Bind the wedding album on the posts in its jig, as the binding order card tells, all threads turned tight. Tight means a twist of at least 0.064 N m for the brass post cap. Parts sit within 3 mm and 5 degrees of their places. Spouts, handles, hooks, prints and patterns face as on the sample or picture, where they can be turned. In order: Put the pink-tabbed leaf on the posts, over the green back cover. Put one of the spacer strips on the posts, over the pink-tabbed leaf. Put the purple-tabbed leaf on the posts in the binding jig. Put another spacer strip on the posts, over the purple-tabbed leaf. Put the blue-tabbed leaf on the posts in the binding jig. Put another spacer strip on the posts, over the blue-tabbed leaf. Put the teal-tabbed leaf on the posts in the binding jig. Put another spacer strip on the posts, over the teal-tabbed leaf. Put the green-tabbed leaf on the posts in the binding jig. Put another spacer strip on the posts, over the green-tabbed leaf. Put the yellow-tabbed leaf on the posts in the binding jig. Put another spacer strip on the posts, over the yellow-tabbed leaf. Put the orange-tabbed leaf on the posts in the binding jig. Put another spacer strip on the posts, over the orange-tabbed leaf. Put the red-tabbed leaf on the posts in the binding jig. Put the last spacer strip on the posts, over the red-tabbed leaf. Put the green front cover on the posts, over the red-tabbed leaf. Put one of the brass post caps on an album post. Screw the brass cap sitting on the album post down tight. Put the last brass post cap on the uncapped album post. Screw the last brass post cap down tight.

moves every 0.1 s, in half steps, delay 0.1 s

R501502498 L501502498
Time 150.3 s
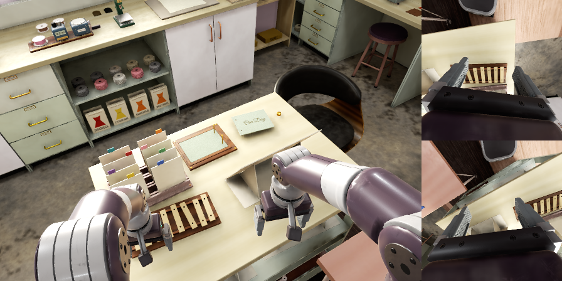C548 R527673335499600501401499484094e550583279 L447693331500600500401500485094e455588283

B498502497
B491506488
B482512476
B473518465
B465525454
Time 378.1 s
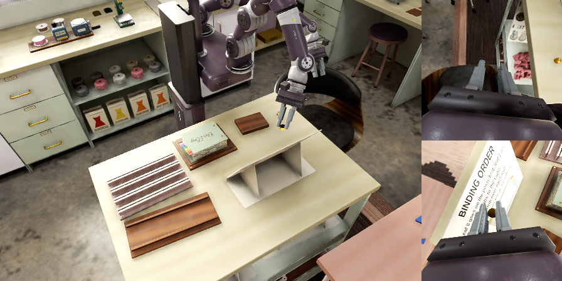C548 R548703446468577446415501552019e543605513 L619730559519574436404500471030e550653613

R442582537499512502500
R445572535499510502500
R448562534500510500500
R457540529500506500500
R465522524500504500500
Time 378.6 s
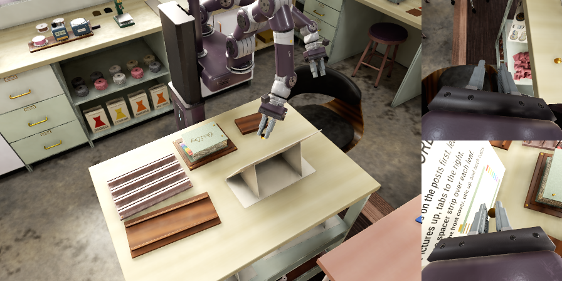C548 R535721454462577448420500559019e545612505 L619730559519574436404500471030e550653613

R480508515
R490502507500502500500
hold
hold
hold
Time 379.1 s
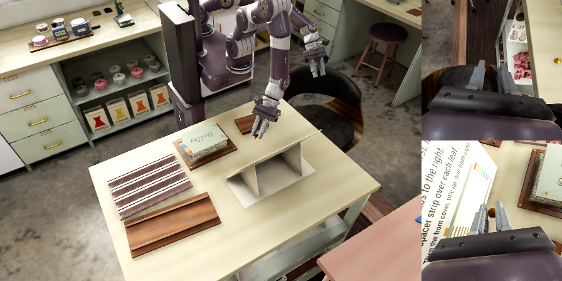C548 R531725457461577449421500561019e544614504 L619730559519574436404500471030e550653613

hold
hold
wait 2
B501503496
B503513483
B507526466
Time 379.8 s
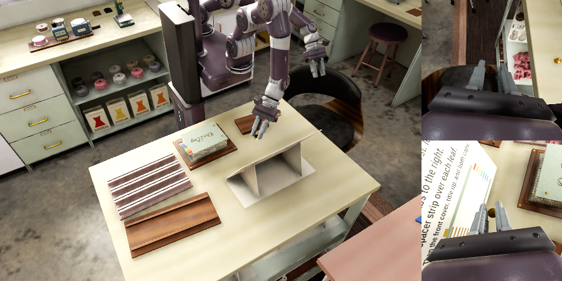C548 R530725457460577450421500562019e544614504 L619730558519574436404500472030e550653613

B510538450
B513547438
B515552432
B515551433
B514546439
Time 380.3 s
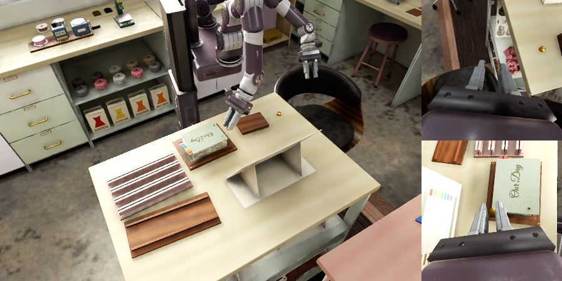C548 R500724474451577458435500576019e525614515 L607730556506574433400500491030e551653621

B511537450
B507525466
B503512484
hold
hold
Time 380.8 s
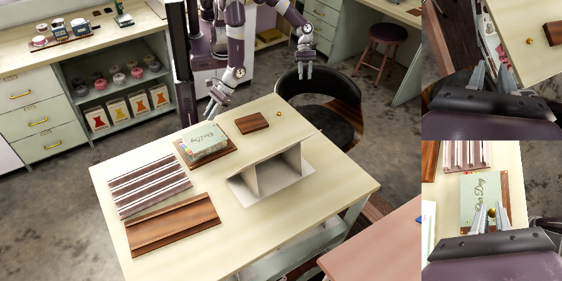C548 R483724487446577465446500584019e512614526 L600730554497574433400500505030e553653627

hold
hold
hold
hold
hold
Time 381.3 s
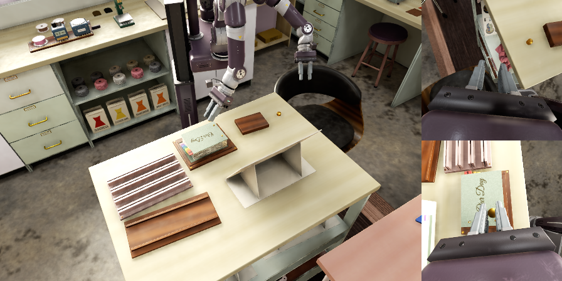C548 R483725487446577465446500584019e512614527 L600730554497574433400500504030e553653628

hold
hold
R499498502
R498502504
R496510505
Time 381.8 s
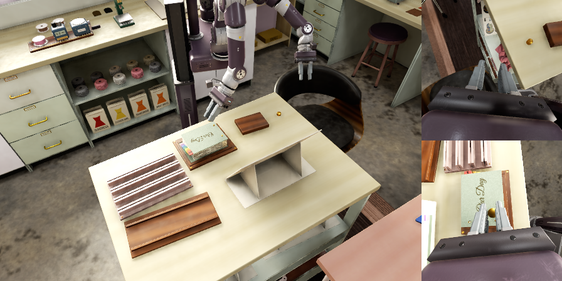C548 R483725487446577465446500584019e512614526 L600730554497574433400500504030e553653628

R496516505
R497520503
R497516503
R497508503
hold
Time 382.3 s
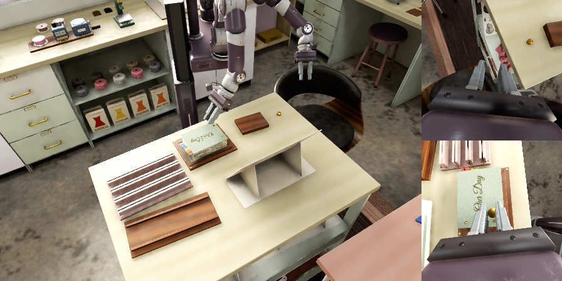C548 R483729487446577465446500584019e512617523 L600730554497574433400500504030e553653628

hold
R499498502500502500500
hold
hold
hold
R498500504
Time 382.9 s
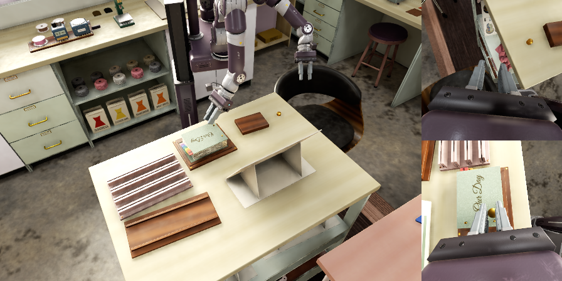C548 R483729487446577466447500585019e512618523 L600730554497574433400500504030e553653628

R502502505
R506504505
R506506505
R506506505
R506506505
